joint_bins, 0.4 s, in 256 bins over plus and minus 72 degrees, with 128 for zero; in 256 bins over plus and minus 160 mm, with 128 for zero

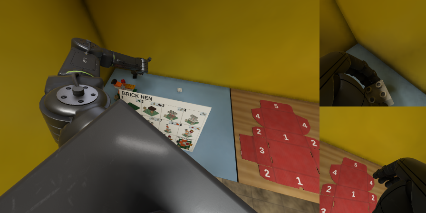R joints -3 115 16 120 -85 58 -139, 462 -332 1290, 0 0 -100, 100 0 0, 81, tips 13 -10 103, 18 89 104, 3 90 105, -11 90 102, -24 88 86. L joints 62 66 -101 78 37 -64 151, 478 561 908, 34 8 -94, 21 -98 0, 27, tips 13 -19 105, 20 -58 105, 5 -59 105, -9 -33 49, -18 -34 44. Torso joints 868. Base. Head 40 61. Camera 104 42 1520, 36 31 -88, 65 -76 0

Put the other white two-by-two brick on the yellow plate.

127 128 128 127 128 127 128 255 128 128 128 128 128 128 128 128 128 128 128 128 128 128 128 127 158 127 156 108 158 102 39 128 128 128 128 128 128 128 128 128 128 127 127 128 127 128 128 128 128 128 128 128
